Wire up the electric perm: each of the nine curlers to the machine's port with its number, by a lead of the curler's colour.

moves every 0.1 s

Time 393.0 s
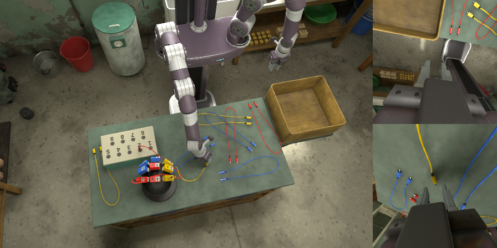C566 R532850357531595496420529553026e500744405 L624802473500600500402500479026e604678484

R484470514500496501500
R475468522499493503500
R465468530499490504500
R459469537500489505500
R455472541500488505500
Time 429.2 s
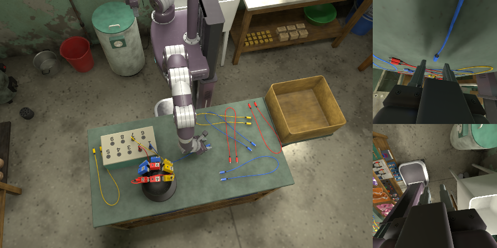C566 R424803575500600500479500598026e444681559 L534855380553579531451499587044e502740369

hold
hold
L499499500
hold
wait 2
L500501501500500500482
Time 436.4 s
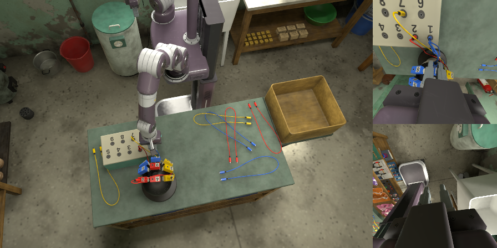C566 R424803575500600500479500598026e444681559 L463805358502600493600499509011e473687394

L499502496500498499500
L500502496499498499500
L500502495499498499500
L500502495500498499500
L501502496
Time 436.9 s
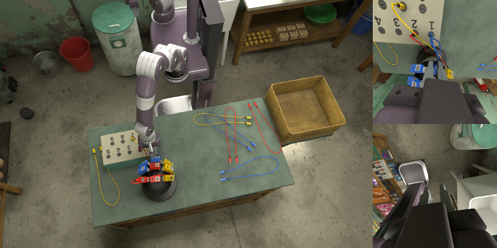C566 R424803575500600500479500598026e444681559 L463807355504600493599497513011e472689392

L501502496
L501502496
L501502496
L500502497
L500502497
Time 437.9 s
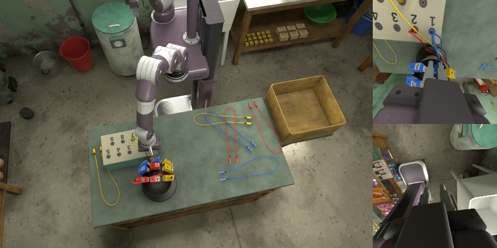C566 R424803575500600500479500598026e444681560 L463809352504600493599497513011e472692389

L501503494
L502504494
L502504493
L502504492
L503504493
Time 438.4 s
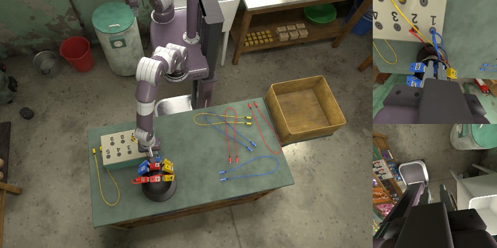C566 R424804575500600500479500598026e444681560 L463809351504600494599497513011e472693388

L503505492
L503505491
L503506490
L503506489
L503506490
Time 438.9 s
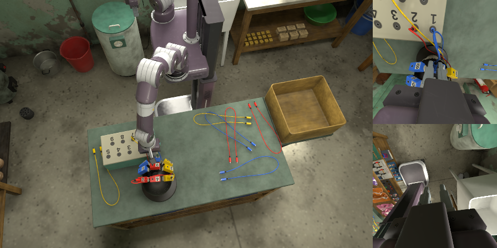C566 R424804576500600500479500598026e444680559 L463810350504600494599497513011e472694387

L501501497500500500500
L502501497498500500500
hold
L502501497
hold
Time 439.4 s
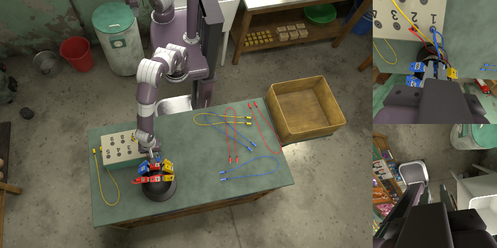C566 R424803575500600500479500598026e444681559 L463810350503600494599497513011e472693388

hold
L502501497499500499515
L501501498
hold
L500497502
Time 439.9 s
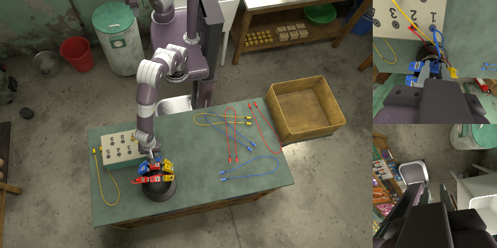C566 R424803575500600500479500598026e444681559 L463811349504600493599497513026e472693388

L499488506
L496480511499498500500
L491475520500491500500
L486473528500483501500
L481477536500476502500
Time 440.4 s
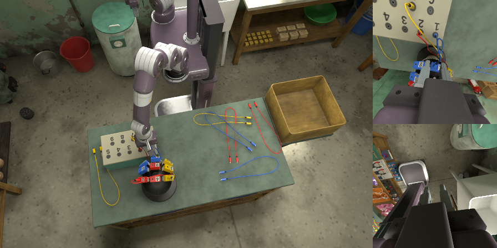C566 R424803575500600500479500598026e444681559 L459801357505600493597497526026e471685397

L477483542501473502500
L474489545501471502500
L473493546501471502500
L473497546501472502500
L473499545501472502500
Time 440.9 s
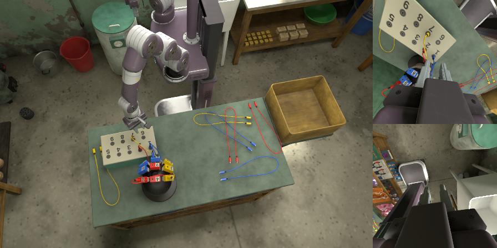C566 R424803575500600500479500598026e444680559 L447795378504600495575500566026e464677411

L473501544501472502500
L473502544501472502500
L474502544501472502500
L474503544501472503500
L474503542501472503500
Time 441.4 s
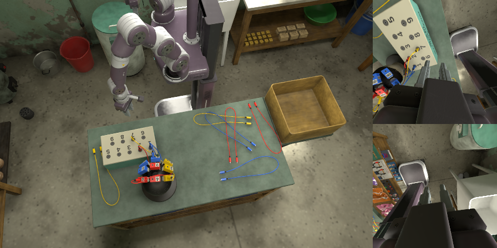C566 R424803575500600500479500598026e444680559 L431796404504600496527503596026e456677423

L476503540502472503500
L479502534502474502500
L483501529501477502500
L487500522501483502500
L491499515501489501500
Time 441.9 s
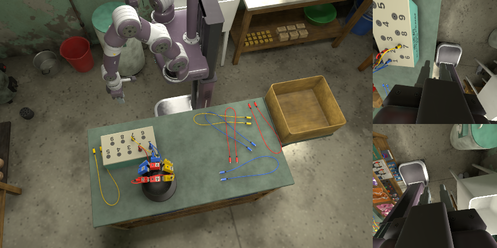C566 R424803575500600500479500598026e444681559 L420797421501600498483502599026e450677432

L495499508501494501500
hold
hold
hold
hold
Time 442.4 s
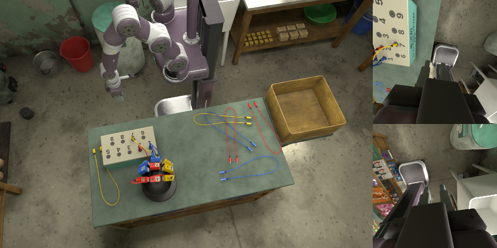C566 R424803575500600500479500598026e444681559 L418797423501600499478501598026e449678433

B499500500
L501500500 B492500500
B480500500
B466499500
B454499500
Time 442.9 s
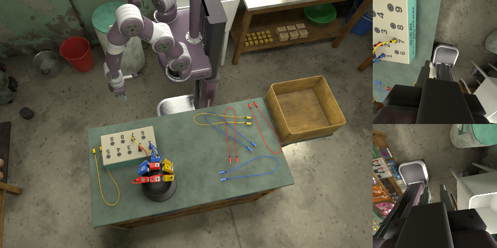C566 R431804576501600500479500598026e453680561 L425797424501600499478501598026e457677435

B445500500
B441500500
B440499500
B443499500
B451500500
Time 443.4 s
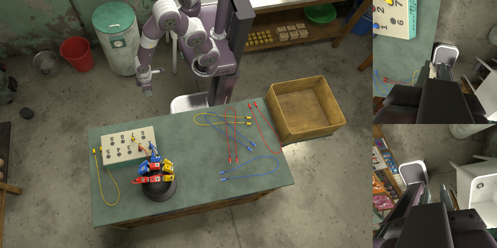C566 R463803584500600500479500598026e482681568 L457797431501600499478501598026e487678442

B460500500
B473499500
B487499500
hold
hold
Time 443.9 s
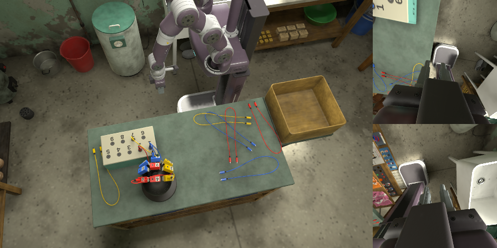C566 R475803587500600500479500598026e494681571 L469797434500600499478501598026e499678445

hold
hold
hold
hold
hold
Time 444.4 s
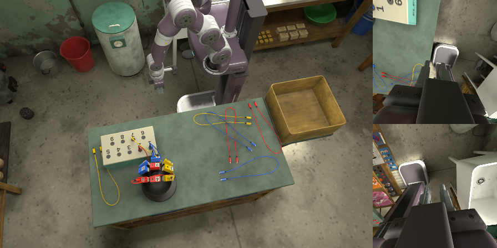C566 R474803587500600500479500598026e494680571 L469797434501600499478501598026e499678445

hold
L504502495501497500518
L510504490502493500500
L516506485503486501500
L520508482505480502500
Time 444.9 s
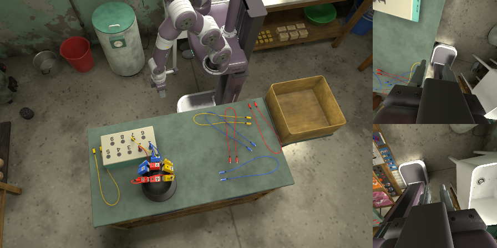C566 R474803587500600500479500598026e494681571 L472799430500600502468499595044e500678441

L525510477507474502500
L529512472508471501500
L531513469508470501500
L533513468507469502500
L535513466507468502500
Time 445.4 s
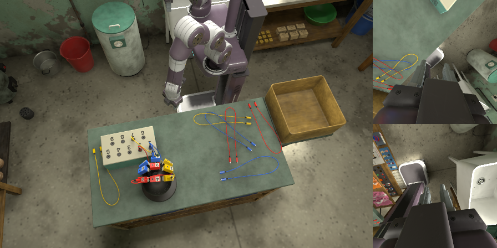C566 R474803586500600500479500598026e494681571 L487805416492599515424485564044e507682423

L536514465508469501500
L537515465508469501500
L537515464507469501500
L538515464507469501500
L538515464508469501500
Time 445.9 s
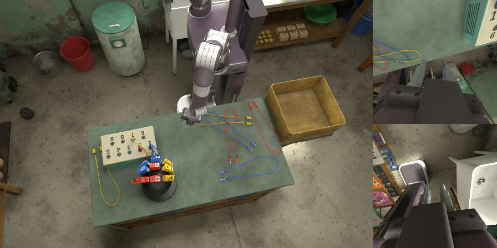C566 R474803586500600500479500598026e494681571 L507813396478595521403476508044e525691403

L538515464508469501500
L537516464508469501500
L537516464507469501500
L537517463507469500500
L536517464508469500500
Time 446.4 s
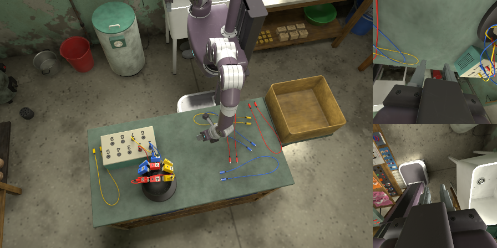C566 R474803586500600500479500598026e494681571 L527822377464591518416477450044e546704391

L535518465508469501500
L534519465507469501500
L534520465507468501500
L532521466508468501500
L530522467508469501500
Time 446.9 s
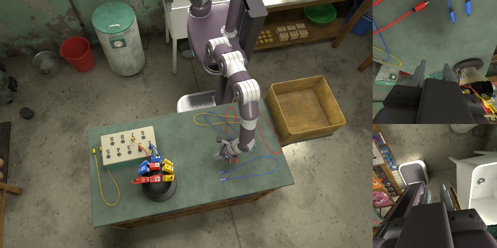C566 R474803586500600500479500598026e494681571 L545833358453588508460487409044e563721386

L528525469507469501500
L525527471507469501500
L519527475507472501500
L514528481506477500500
L506527487502487500500
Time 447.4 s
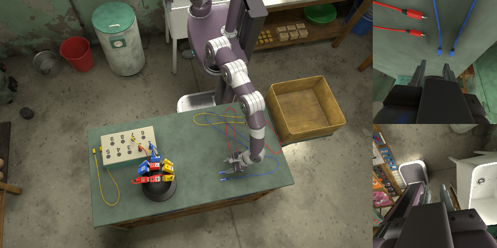C566 R474803586500600500479500598026e494681571 L558848344450586495511500401044e571741385

L500525493
L498515497
L498504499500500499500
L499499500
hold
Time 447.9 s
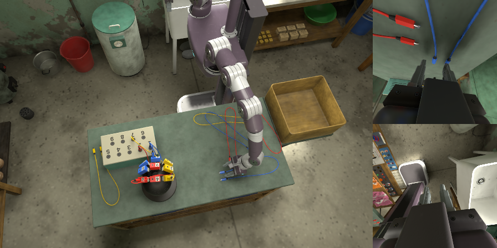C566 R474803586500600500479500598026e494681571 L558855342450587493514500401044e571749384

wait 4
L499499501
hold
hold
hold
L498499500500499500482
L497501501
L496503501499499500500
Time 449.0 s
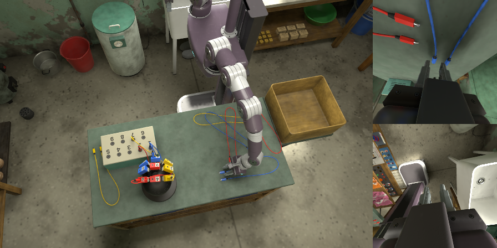C566 R474803586500600500479500598026e494681571 L557855342450587493515500401026e571749384

L495503501499499500500
L495503501500498500500
L495503501
L495503501500499500500
L497503501
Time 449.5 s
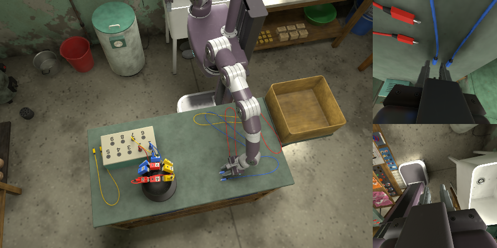C566 R474803586500600500479500598026e494681571 L555857342451586491518500402026e570750384

L499503501500499500500
L500503501
L500503500
L500504500
L499504501
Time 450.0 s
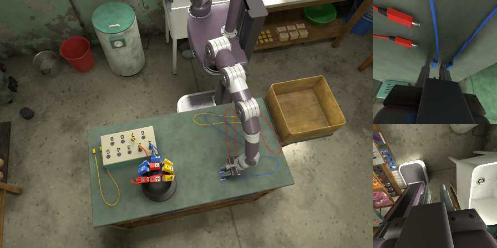C566 R474803586500600500479500598026e494681571 L555860341451586491518500402026e569753384

L499503501
L500503501
L500503501
L500499501
hold
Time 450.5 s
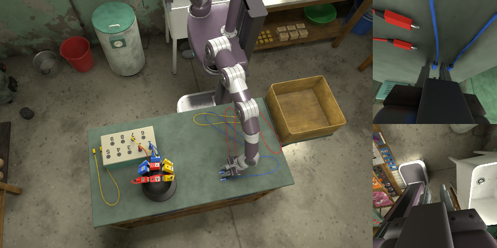C566 R474803586500600500479500598026e494681571 L554861342451586491518500402026e569754384

hold
hold
hold
hold
L500499500500500500474
hold
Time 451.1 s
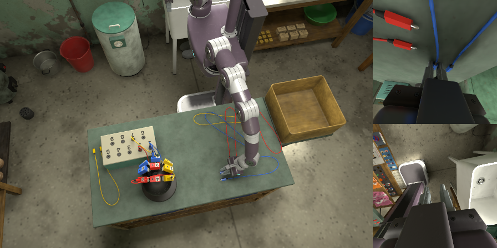C566 R474803586500600500479500598026e494681571 L555861341451586491519500402011e569754384

L499499501
hold
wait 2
L499487502
L498474503499501499500
L493463504498506498500
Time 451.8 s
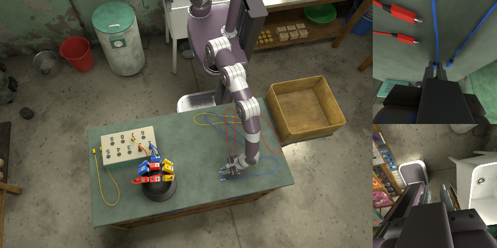C566 R474803586500600500479500598026e494681571 L554856342451587490518499402011e569748384

L486456506496514497500
L479452508493522495500
L473450510492528494500
L469453511491530493500
L467456510491531493500
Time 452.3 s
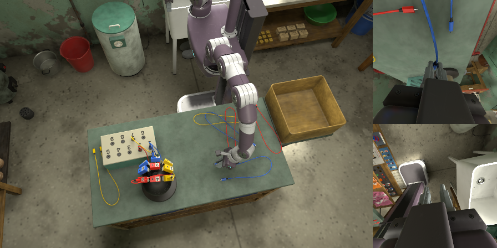C566 R474803586500600500479500598026e494681571 L543832346458591497478486404011e559721385

L466460510491531494500
L464463510491531494500
L463466510491532494500
L462468510491532495500
L462470510491531495500
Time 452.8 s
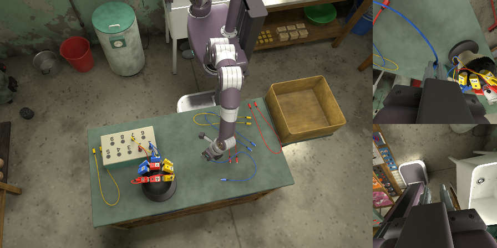C566 R474803586500600500479500598026e494681571 L524813350469595502427477435011e542702391

L462473509492531495500
L461476509492531495500
L461478508491531496500
L461480508491531496500
L461481508492531496500
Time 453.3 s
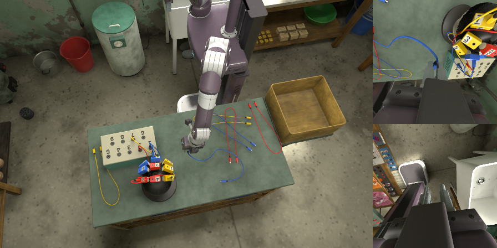C566 R474803586500600500479500598026e494681571 L503800354479598501403479490011e527693400

L461484507492530496500
L462486506492530496500
L462488506491531496500
L462490505491531496500
L462492505491531496500
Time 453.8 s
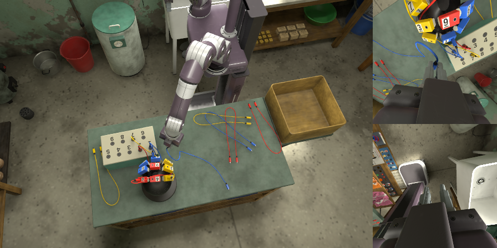C566 R474803586500600500479500598026e494681571 L484794357486599496410489543011e514690406

L463493505492530496500
L464496504492530496500
L464498503491531496500
L465500502491531496500
L467501501491530496500
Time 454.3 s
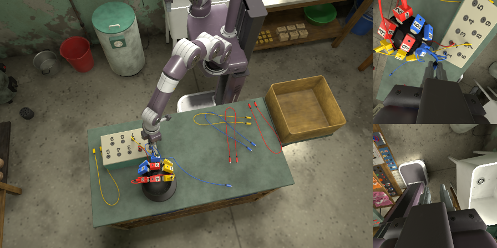C566 R474803586500600500479500598026e494681571 L461792359490599486454508588011e502694410

L468504500491530495500
L469506499491530495500
L471509498491530496500
L473512496491530496500
L476515494490531495500
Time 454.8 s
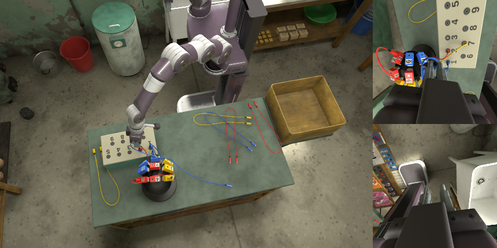C566 R474803586500600500479500598026e494681571 L444797358489597476510525596011e492702411

L480517493490529496500
L486519491491526496500
L492520489493522497500
L499520487496513498500
L504518487
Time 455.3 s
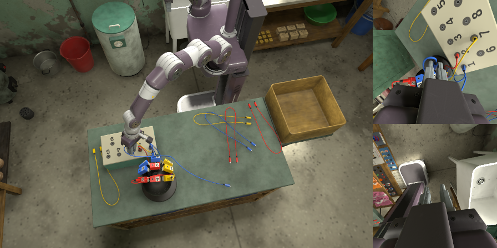C566 R474803586500600500479500598026e494680571 L437808352484594469551534579011e488712408

L505511492
hold
hold
L501498501
hold
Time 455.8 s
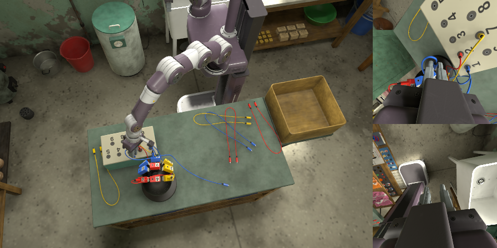C566 R474803586500600500479500598026e494680571 L438811350484594469551535579011e488714407

hold
hold
L502500499
L503500498
L504501497
L504501496
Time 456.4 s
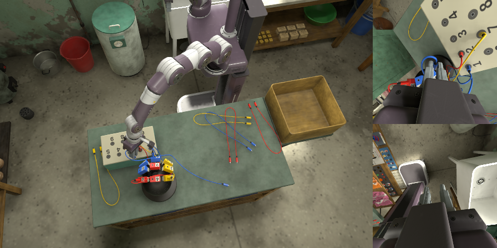C566 R474803586500600500479500598026e494680571 L439811349484594469551535579011e488715406

L504501496499500500500
L504501496
L504501497
L504501497
L505501497
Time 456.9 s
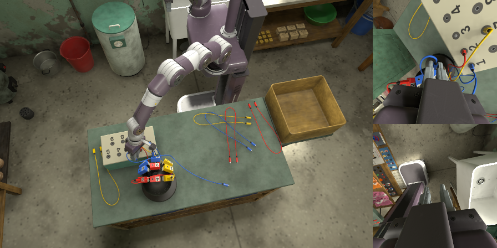C566 R474803586500600500479500598026e494680571 L441812347484594468551535578011e489716405

L505501497
L505501497
L505501497
L505502497
L504502497
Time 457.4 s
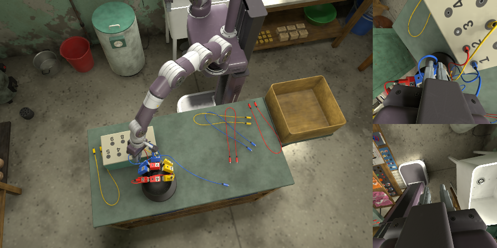C566 R474803586500600500479500598026e494681571 L443814345484594468551535579011e490717403

L504501497
L503500498
L503500499
L503500499
L503500499
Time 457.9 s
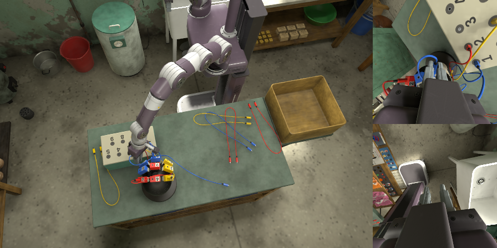C566 R474803586500600500479500598026e494680571 L444815344484594468551535578011e490717402

L504501498
L504501498
L505502497
hold
L506503496
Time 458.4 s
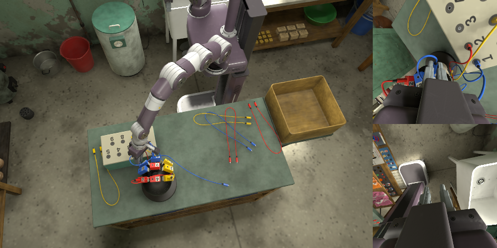C566 R474803587500600500479500598026e494681571 L445815343484594469551535578011e491718402

L506503495
L506503495
L507503494
L508504493
L508504493
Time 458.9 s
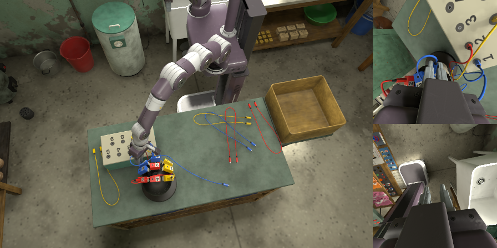C566 R474804587500600500479500598026e494680571 L445815343483593469551535578011e491718401

L509505492
L510505491
L509505492
L502500498500500500500
L502500498499500499500
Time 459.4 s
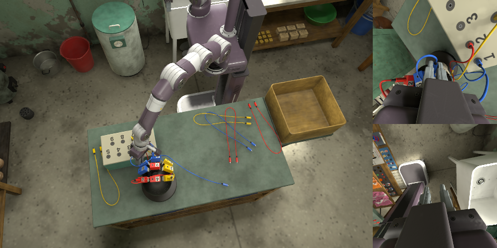C566 R474804587500600500479500598026e494680571 L446816342482594469551535578011e492718401

hold
hold
hold
hold
L504500498499499499515
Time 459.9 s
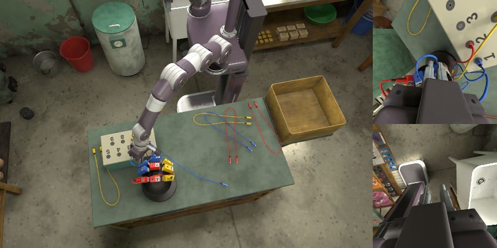C566 R474803587500600500479500598026e494680571 L446816342483593469551535578011e492718401

L504499498
L502499499
L501497501
L503489505
L505478508
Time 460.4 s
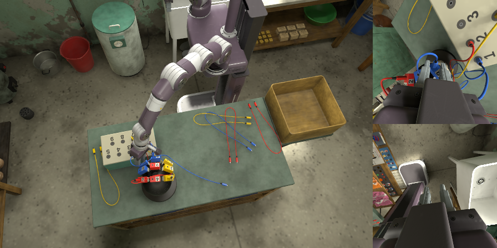C566 R474803586500600500479500598026e494681571 L447814343484593468551535578026e492716402

L508466511500499498500
L514456513501498496500
L522449514501497494500
L531446513501496492500
L540449510501494490500
